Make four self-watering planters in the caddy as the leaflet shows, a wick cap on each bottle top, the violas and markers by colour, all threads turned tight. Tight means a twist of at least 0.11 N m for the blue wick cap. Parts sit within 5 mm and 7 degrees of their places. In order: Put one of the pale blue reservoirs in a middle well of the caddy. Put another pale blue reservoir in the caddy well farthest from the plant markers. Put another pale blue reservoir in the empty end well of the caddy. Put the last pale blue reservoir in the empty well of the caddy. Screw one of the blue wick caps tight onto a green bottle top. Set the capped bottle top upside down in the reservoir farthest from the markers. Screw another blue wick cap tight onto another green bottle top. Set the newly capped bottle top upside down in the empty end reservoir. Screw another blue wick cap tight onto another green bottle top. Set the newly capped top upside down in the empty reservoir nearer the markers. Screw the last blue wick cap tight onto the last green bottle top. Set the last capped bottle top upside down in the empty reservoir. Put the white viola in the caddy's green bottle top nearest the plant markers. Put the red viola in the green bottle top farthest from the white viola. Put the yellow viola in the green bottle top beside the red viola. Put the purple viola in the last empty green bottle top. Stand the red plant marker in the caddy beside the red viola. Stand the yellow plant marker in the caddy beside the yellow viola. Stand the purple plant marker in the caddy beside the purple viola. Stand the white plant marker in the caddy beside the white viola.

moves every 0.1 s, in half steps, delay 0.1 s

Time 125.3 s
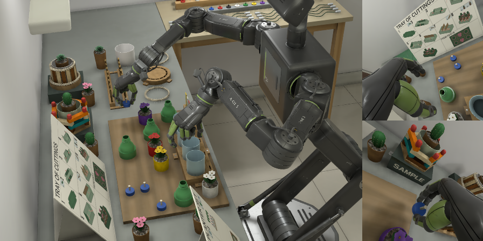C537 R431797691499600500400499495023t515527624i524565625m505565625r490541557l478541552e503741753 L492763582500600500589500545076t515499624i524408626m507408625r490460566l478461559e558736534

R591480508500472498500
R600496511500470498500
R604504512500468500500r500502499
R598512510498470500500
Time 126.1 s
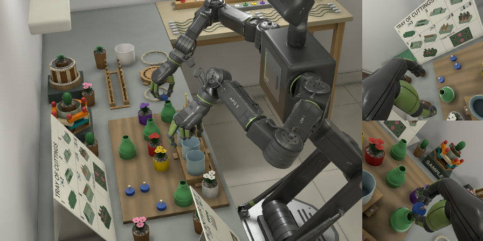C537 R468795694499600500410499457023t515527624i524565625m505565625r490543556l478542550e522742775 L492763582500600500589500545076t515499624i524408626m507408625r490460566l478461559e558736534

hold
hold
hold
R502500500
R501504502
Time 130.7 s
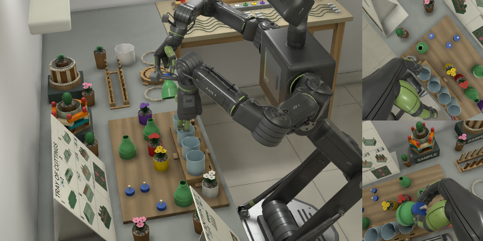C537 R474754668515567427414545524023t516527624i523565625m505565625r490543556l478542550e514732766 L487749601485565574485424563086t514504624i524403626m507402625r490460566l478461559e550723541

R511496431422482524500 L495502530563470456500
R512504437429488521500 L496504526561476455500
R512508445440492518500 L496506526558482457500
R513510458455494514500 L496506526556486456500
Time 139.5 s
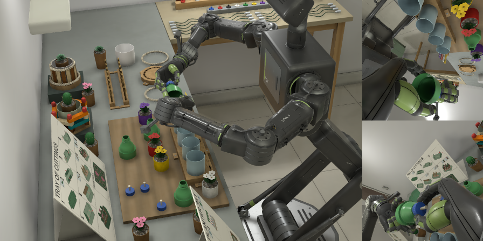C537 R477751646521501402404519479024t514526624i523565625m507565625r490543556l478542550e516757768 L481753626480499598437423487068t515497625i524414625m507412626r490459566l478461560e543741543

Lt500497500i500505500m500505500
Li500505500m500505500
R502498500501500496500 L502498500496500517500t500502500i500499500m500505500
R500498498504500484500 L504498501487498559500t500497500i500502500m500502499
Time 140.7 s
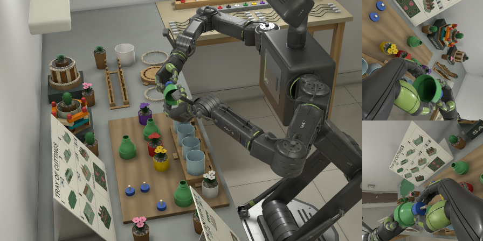C537 R477752645521500402419556482023t515527624i525564625m507565625r490543556l478542550e514748767 L482752626479499598562422513057t516492625i524420625m507419626r490460561l479460555e563743531

R500500502505500481500 L506498501482500572500m500509498r500499497l500499498e520556495
R498502501505500481500 L506500501484500570500
R498498500504502484500 L504498499488500555500
R500498500504502493500t505523493 L504498499496500526500r500499498l500499498
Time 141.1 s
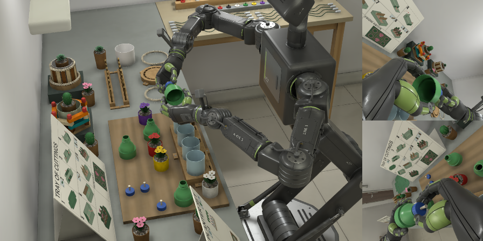C537 R476752645522500402429568484023t515526624i525564625m507565625r490543556l478542550e513746766 L482752626479500598593469520057t514492625i524420625m507419626r490459558l478460553e568753530

L504498501500500506500
hold
Lt501486499r499499499
R497500503502502490500
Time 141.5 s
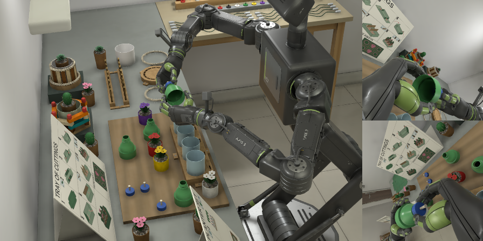C537 R477752645521500402431571485023t516526624i525564625m507565625r490543556l478542550e512745765 L482752626478499598596481521057t514492625i524420625m507419626r490458556l478459551e569757530

R497500503507502471500
R498500501511502457500 L502498500500500500500
R500500502512500453500
R500498502512500453500
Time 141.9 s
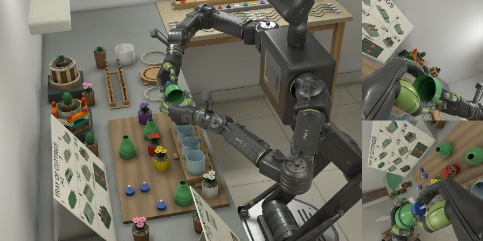C537 R476752645521500402446583488023t516526624i525564625m507565625r490543556l478542550e511744763 L482752626478500598596481522057t515492625i523420625m507419626r490457556l478459551e569758530

R500500502512502453500 L501498502502502500500
R500500502510502459500
R500500502507502471500
R500500502505500481500 L500500500500500500500
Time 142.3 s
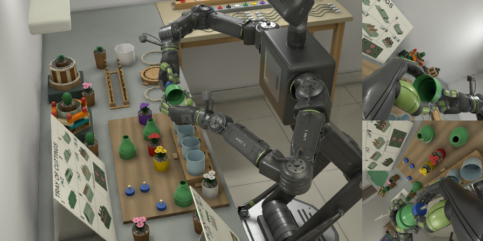C537 R477752645521500402476597495023t513526624i525564625m507566626r490543556l478542550e507743759 L482752626478499598596482521057t516492625i523420625m506420625r490457556l478459551e569758530

R500500502504500484500t508524493i497490497 Lt497485499i500509499m500508498r500499500
R502498500500500502500 L502498500
hold
Rt510524492m499486494
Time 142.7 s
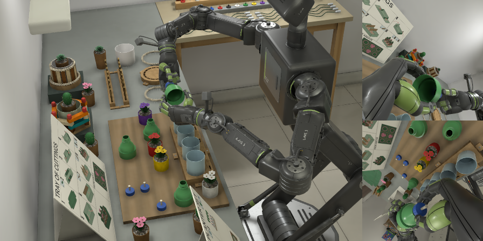C537 R476752645521500402484599496024t512526624i524564625m507566626r490543556l478542550e506743758 L482752626478499598596481521057t516492625i524420625m506420625r490457556l478459551e568758531

hold
L502498500
Rt507519495i498491498m499489496
Rt502507499i499496499m500496499
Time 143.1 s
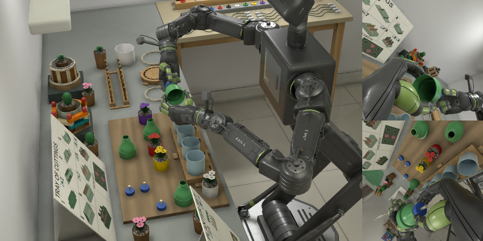C537 R477752645521500402483598496024t514526624i524564625m507566625r490543556l478542550e507743759 L482752626478499598596481521057t516492625i524420625m506420625r490457556l478459551e568758531

Rt499499500i500501500m500501500
Rt500497500i500503500m500503500
Rt500496500i500505500m500505500
Rt501490500i500513500m500511500r500499502l500499501
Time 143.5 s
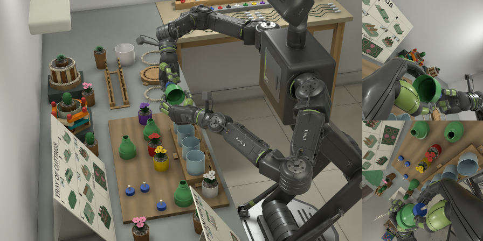C537 R476752645521500402483598496028t513524624i524566625m506568626r490543556l478542550e507743759 L482752626478499598596481521056t514492625i524421625m507420625r490457556l478459551e569758531

Rt501492500i500510500r500498506l501498505
Rt501495500m500506500r500498504l500498504
Rt501499500r500499507l501499506
R504498501r500499505
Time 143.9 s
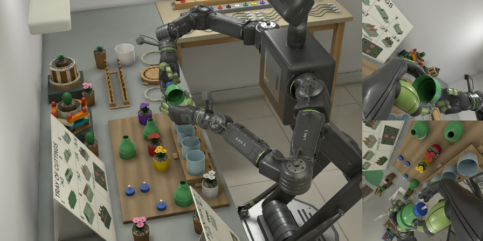C537 R476752645521500402483599496047t514516624i524577626m506578626r490541560l478540554e507743758 L482752626479499598596482521056t513492624i524421625m507420625r490457556l478459551e569758531

R503498503r500499505l501499504
R499498514r500500502l500500502 L506498493496500499500t502485499
R495498528m500499499r500500501 L508496484488500497500
R492496548505500505500l500500501 L514490477474500496500e520438484
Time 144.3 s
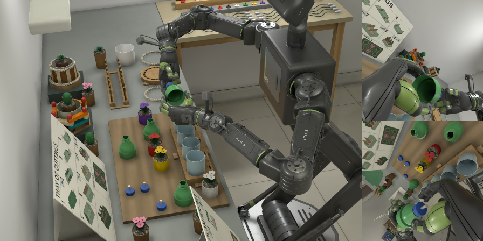C537 R476752646521500402483598496047t515516624i524577626m506578626r490540565l479539559e507743759 L482752626479500598596481521056t513492624i524421625m507420625r490457556l478459551e569757530

R488496563511500513500 L517488473461500492500e517428490
R490492565523496524500e512492517 L520488476447500489500e512426495
R489490561536492536500e513466514 L524488479435502488500e500458498
R489490553548488547500e507448504 L523494481430502484500e482442508
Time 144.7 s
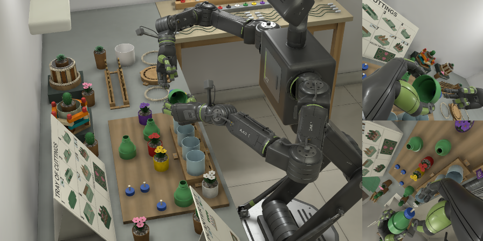C537 R474751658522511403473596505046t515516624i524577626m506577625r490540566l479539560e512742765 L485752620479529594595483526057t514492624i524421625m507420625r490457556l478459551e573742528

R493488544556484555500e500450492 L525500484428502484500t503484499m499507499e467428515
R495492538560478556500e492454484 L522502485427502486500e457432522
R495500538561472554500e492460482 L522516487428502484500e447442530
R495506536562466551500 L519522488430500484500e443442537
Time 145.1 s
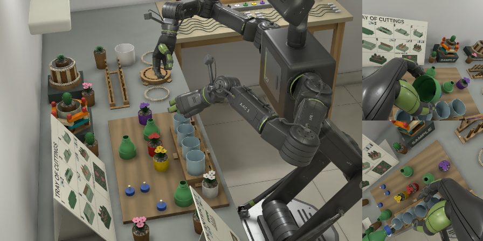C537 R472752669519556420438571534046t515516624i524577626m506577625r490540566l479539560e512732764 L491754615486575565594490532057t515492625i524421625m506420625r490457556l478459551e567730531

R497514536563462545500 L519526488430500484500
R498518534564460539500 L522534487437502486500
R496522534562456534500 L522546487448502487500
R496522534555454528500 L518566486464502487500
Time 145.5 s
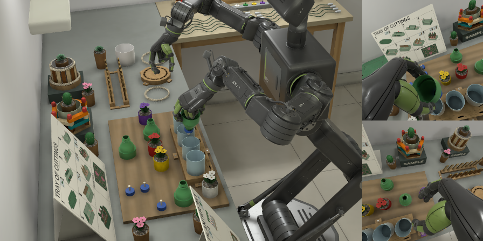C537 R470756679511591460411526536046t515516624i524577626m506577625r490540566l479539560e510726760 L495761610496598520594497534057t516492625i524421625m506420625r490457556l478459551e556719539

R498524534546456522500 L513582489480502489500
R499520529533464515500 L508588494492502490500t500484499e478528505
R501514521519474507500 L502582499498500491500
R501506513508486502500 L500564500501500494500
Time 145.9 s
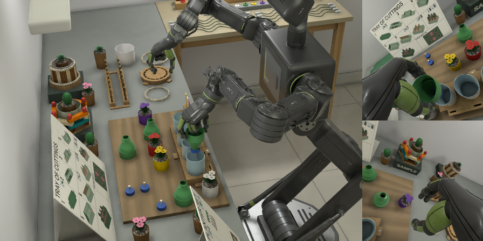C537 R468762688501600496401502510046t515516624i524577626m506577625r490540566l479539560e511726761 L498778606505600501594495534057t515492625i524421625m506420625r490457556l478459551e549721543

R501502504502494500500 L500542500501500496500
L502520499
hold
hold
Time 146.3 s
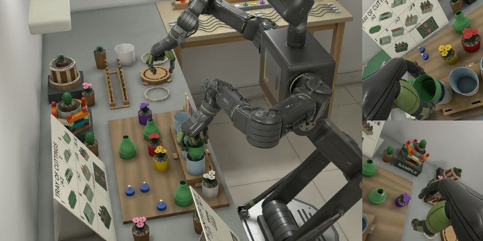C537 R468763690500600500400500503046t515516624i524577626m506577625r490540566l479539560e512726763 L498789606508600501594492534057t515492625i524421625m506420625r490457556l478459551e546726543

hold
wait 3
L500498498
hold
hold
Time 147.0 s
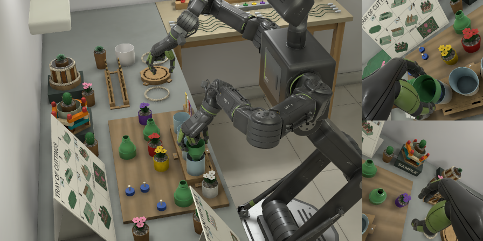C537 R468763690501600500400501504046t515516624i524577626m506577625r490540566l479539560e512726763 L498789606508600502594492534057t515492625i524421625m506420625r490457556l478459551e547726543

hold
L502500500501500502500
L501504502503500505500
L503508503
L504510501
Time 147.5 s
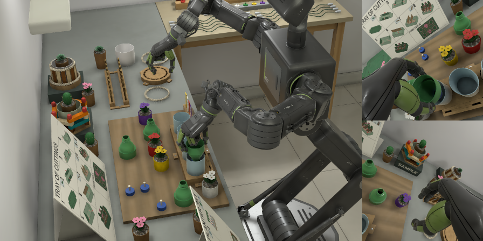C537 R468763690501600500400501504046t515516624i524577626m506577625r490540566l479539560e512726763 L498789606507600503594493534057t515492625i524421625m506420625r490457556l478459551e547727542

L502510500
L500508500
L502508500
L502510500
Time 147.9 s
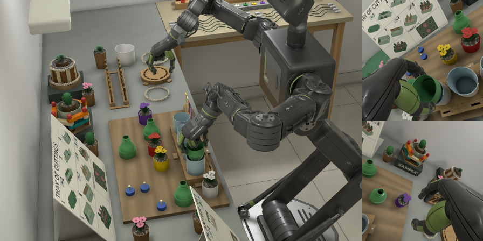C537 R468763689501600500400501504046t515516624i524577626m506577625r490540566l479539560e512726763 L498792606506600503594493534057t515492625i524421625m506420625r490457556l478459551e546728542

L502510500
L502510499
L502510499
L502508499
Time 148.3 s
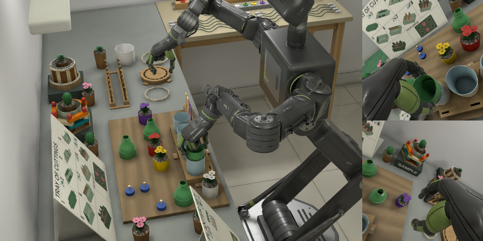C537 R468763689501600500400501504046t515516624i524577626m506577625r490540566l479539560e512726763 L498794607506600503594493534057t515492625i524421625m506420625r490457556l478459551e546730542

L502506500
hold
L502500500
hold
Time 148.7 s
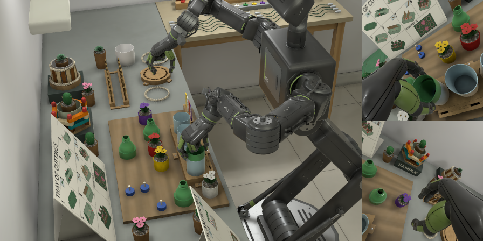C537 R468763689501600500400501504046t515516624i524577626m506577625r490540566l479539560e512726763 L498796607506600503594493534057t515492625i524421625m506420625r490457556l478459551e546731542

hold
Lt500491500i499505500m500504500
Lt500499500i500501500m500501500
Lt500502500i500498500m500498500
Lt500504500i500496500m500496500
Lt500508500i500487500m500488500r500501502l500501501
Lt500508500i500488500m500489500r500502503l500501503
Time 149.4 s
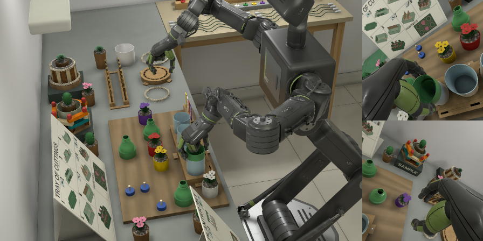C537 R468763690501600500400501504046t515516624i524577626m506577625r490540566l479539560e512726763 L498796607506600503594493534062t515495624i524419625m506418626r490457556l478459551e546731542

Lt500503500i500492500r500502507
Lt500498500m500498500r500500505l501501506
L502488499r500501503
L502470499r500500502e506480500
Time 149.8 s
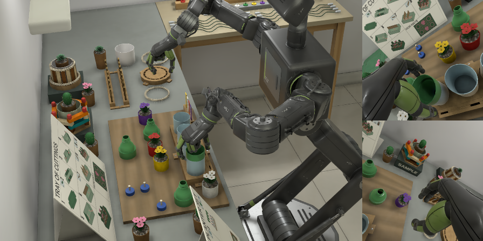C537 R468763689501600500400501504046t515516624i524577626m506577625r490540566l479539560e512726763 L498796607506600503594493534078t515501625i524407626m506407626r490459562l478460555e546731542

L502454500r500500502l500500502e509472498
L502448500r500500502e508472502
L502458500r500500502
L502480500
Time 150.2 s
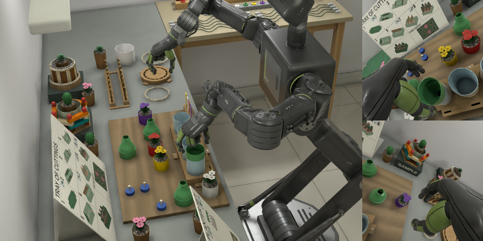C537 R468763689501600500400500504046t515516624i524577626m506577625r490540566l479539560e512726763 L498788606506600503594493534077t515499625i524407626m506408626r490459564l478460559e547726542

L502494500r500501501
hold
hold
R503498511500502500500 L493498496500494502500t500490500i500509500m500510500
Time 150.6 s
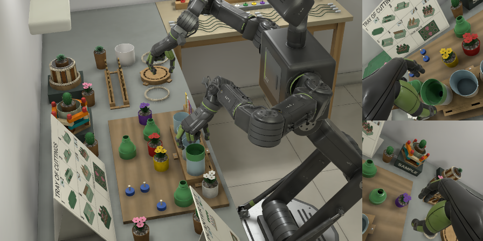C537 R468763689501600500400501504046t515516624i524577626m506577625r490540566l479539560e512726763 L498785607506600503594493534077t515499625i524407626m506408626r490460566l478460559e548725542

R506496526500504500500 L482498491500486502500t500489500i500511500m500512500
R505496547500508502500 L468500486500476500500t500489500i500510500m500512500
R505498563500512502500 L455498481500466502500t500492500m500505500
R507498578500512500500 L444498478498460501500t500497500i500505500m500504500
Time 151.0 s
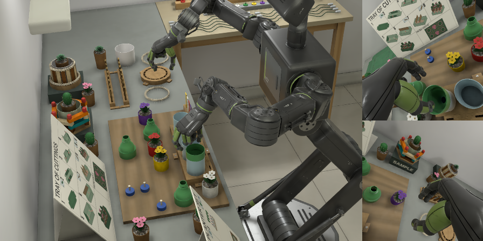C537 R469763697500600500400500508046t515516624i524577626m506577625r490540566l479539560e515728766 L492786604505600504588494546054t515488625i524418626m506420626r490460566l478460559e545725544

R508496584500512500500 L438498474498456501500t500498500e462494536
R509498581500514500500 L436502474498454501500i500501500
R507498570502512500500 L435508473497452503500t500493499i500503499m500504499r500500499
R506498549502508500500 L437522472497454503500t500498499m500502499r500500501
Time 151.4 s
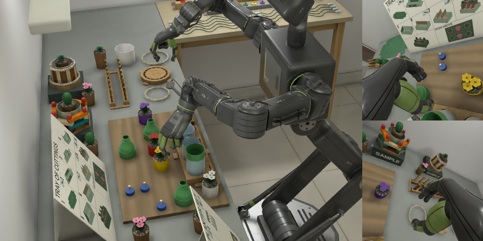C537 R470763715500600500402500518046t515516624i524577626m506577625r490540566l479539560e527732777 L478786599503600503568496573048t515485625i524421626m506422626r490460566l478460559e538725551

R505498530500506500500 L437534472497454503500t500499500i500501500m500499500
R503498513 L437546472497454503500m500498500r500500501
L439554472497456503500e457534555
L447554474498462501500t500501500l501501501
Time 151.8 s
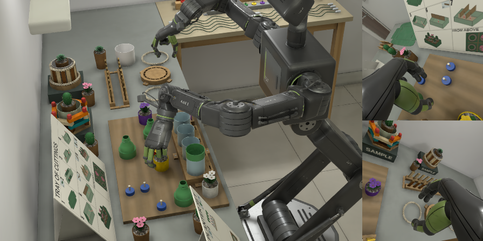C537 R471763721500600500402500521046t515516624i524577626m506577625r490540566l479539560e532734780 L463795594501600502539498592045t515483624i524423625m506423625r490460566l478460559e528731561

R502496499 L457548481498468501500
L474538487499480504500
L489526493500490502500
L497512495500496502500
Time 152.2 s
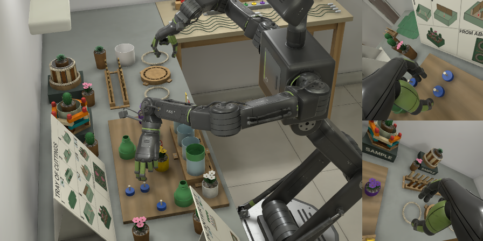C537 R470763721500600500402500521046t515516624i524577626m506577625r490540566l479539560e532734780 L455805591500600501519499598046t515484624i524423626m506423625r490460566l479461560e522738571

hold
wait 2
L502498499
hold
R503498497
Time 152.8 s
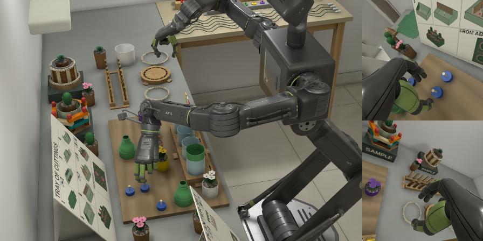C537 R471763721500600500402500521046t515516624i524577626m506577625r490540566l479539560e532734780 L454806590499600500518500598046t515484624i524423626m506423625r490460566l479461560e521739572

hold
hold
hold
L500518500t501496500i500502500m500501500r500500499
L495538503499498498500t501488499i499506499m500505499r500499498l500499498
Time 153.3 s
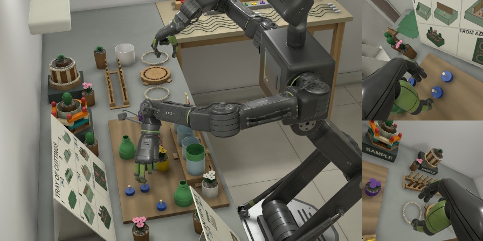C537 R471763721500600500402500521046t515516624i524577626m506577625r490540566l479539560e532734780 L454806590499600500518500598046t515484624i524423626m506423625r490460566l479461560e521739572

L497554503t501495500i500503500m500502500r500500499l500500499
L500558500500500500500t500501500i499500500
L502544499i500498501r500500501l500500501
L502524499i500499500e498508508
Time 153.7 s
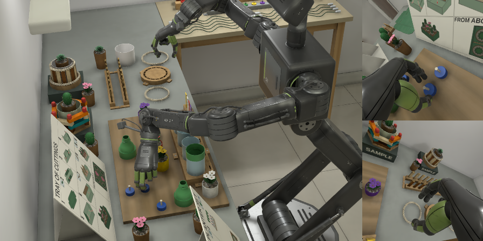C537 R470763721500600500402500521046t515516624i524577626m506577625r490540566l479539560e532734780 L453817591501600500518500598037t516478624i524426625m506425625r490460565l479461559e520746576

L502510499t500502500
L502500499
hold
hold
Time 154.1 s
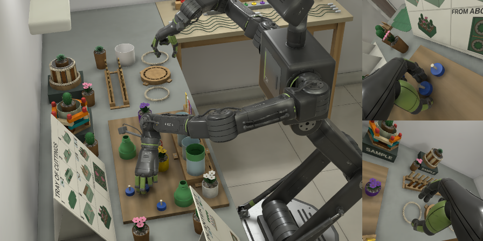C537 R471763721500600500402500521046t515516624i524577626m506577625r490540566l479539560e532734780 L453821591500600500518500598041t515481624i523425625m506425625r490460566l479461560e519748576

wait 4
L503498497
hold
L502498499
hold
Lt500495500i500505500m500504500
hold
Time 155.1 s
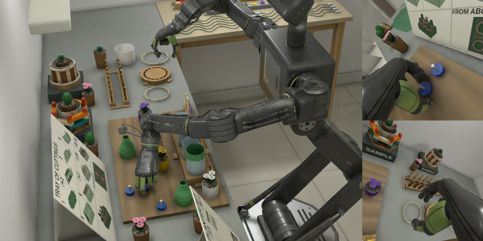C537 R471763721500600500402500521046t515516624i524577626m506577625r490540566l479539560e532734780 L453821591500600500518500598041t515482624i523425625m506425625r490460566l479461560e520748576

Li500505500m500505500
Lt500496500i500505500m500505500
Lt500497500i500505500
Lt500497500i500505500m500505500
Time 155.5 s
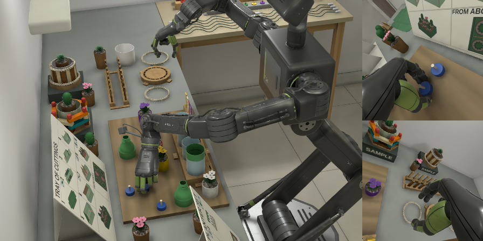C537 R471763721500600500402500521046t515516624i524577626m506577625r490540566l479539560e532734780 L453821591500600500518500598031t515477624i523431625m506430625r490460566l479461560e520748576

Lt500501500i500505500m500505500
Li500500499m500502500
Lt500490498i500504499m500502499r500500499l500500499
Lt501479495i499507498m500505497r500500497l501500497
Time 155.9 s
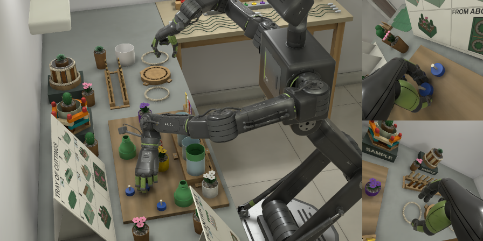C537 R471763721500600500402500521046t515516624i524577626m506577625r490540566l479539560e532734780 L453821591500600500518500598027t515478624i524435626m506435625r490460566l479461560e520747576

Lt502474492i498512497m500509496
Lt502477493i498512496m500511496r500500497
L501492502i498514496m500512496r500500497l501500498
L502482509500502500500t502478493l501500498
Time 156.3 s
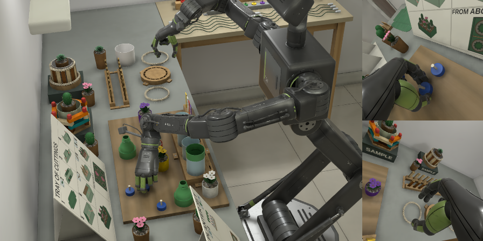C537 R471763721500600500402500521046t515516624i524577626m506577625r490540566l479539560e532734780 L453821591500600500518500598023t515473624i524435625m506433625r490460563l479461557e520748576

L503466521500504500500i498513496r500500497l500500498
L503454538500508500500r500500497l500500498
L503444554500512500500
L503438569500514500500t503477493r500499497l500499498
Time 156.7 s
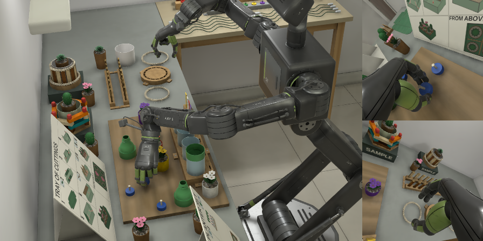C537 R471763720500600500402500521046t515516624i524577626m506577625r490540566l479539560e532734780 L454814596500600500521500598023t515473624i524436625m506434625r490460560l479461554e519744577

L502436575500514500500
L503436577500516500500e490466539
L503440577502516500500r500499499l500499499e489464545
L503444579502516500500
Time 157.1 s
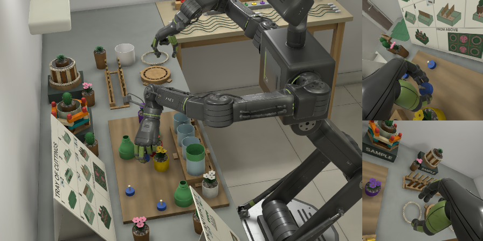C537 R471763721500600500402500521046t515516624i524577626m506577625r490540566l479539560e532734780 L454801612500600499532501595023t516474624i524436625m506434625r490459557l479460552e517737584

L502456583500516500500
L503472587500518500500r499499499l500499499
L502490591500518500500e491524560
L501504593500518500500e492542564
